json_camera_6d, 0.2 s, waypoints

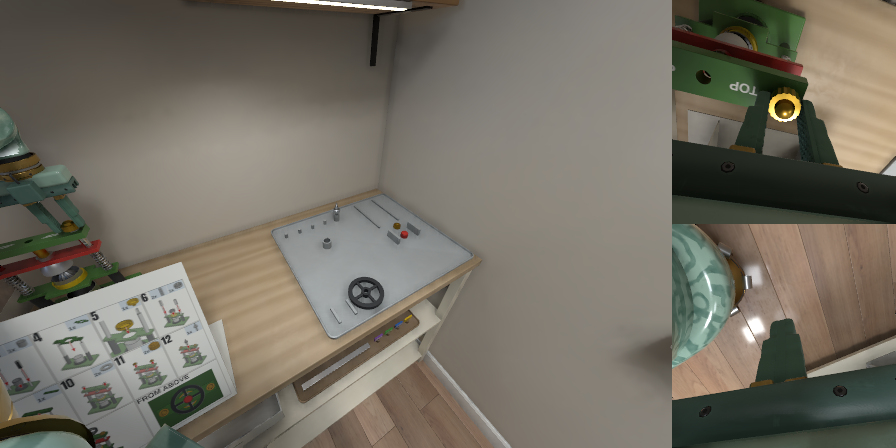R 304 808 507, 11 67 73, 91 -36 19, 0. L -605 -1 512, 1 80 60, 83 -34 44, 27. Base. Head 20 38. Camera 1415, 0 -79 -61
{"right": {"position": [0.304, 0.808, 0.507], "rotation": [-0.392, -0.649, 0.652, 0.913, -0.360, 0.190], "gripper": 0.000}, "left": {"position": [-0.605, -0.001, 0.512], "rotation": [-0.558, -0.498, 0.664, 0.830, -0.344, 0.440], "gripper": 0.027}, "base": [0.000, 0.000, 0.000], "head": [0.348, 0.662]}

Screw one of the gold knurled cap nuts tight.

{"right": {"position": [0.305, 0.807, 0.508], "rotation": [-0.391, -0.649, 0.653, 0.913, -0.360, 0.190], "gripper": 0.000}, "left": {"position": [-0.607, -0.001, 0.512], "rotation": [-0.048, -0.601, 0.797, 0.999, -0.031, 0.037], "gripper": 0.017}, "base": [0.000, 0.000, 0.000], "head": [0.341, 0.667]}
